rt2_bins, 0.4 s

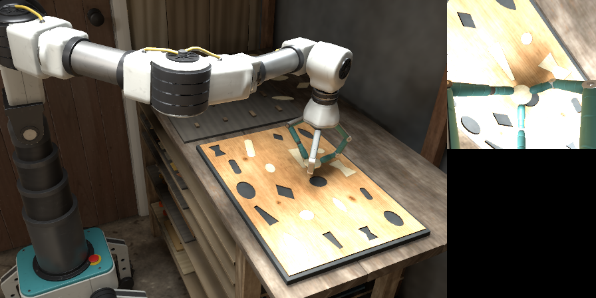R 628 -449 31, -1 4 -100, 32 -95 -4, 35, tips 0 -23 166, 21 12 167, -22 12 167. Base. Camera 32 -1200 716, 35 75 -56, 91 -42 0

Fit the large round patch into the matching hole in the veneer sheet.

0 126 113 116 128 128 128 225 128 128 128 128 128 128 128 128 128 128 128 128
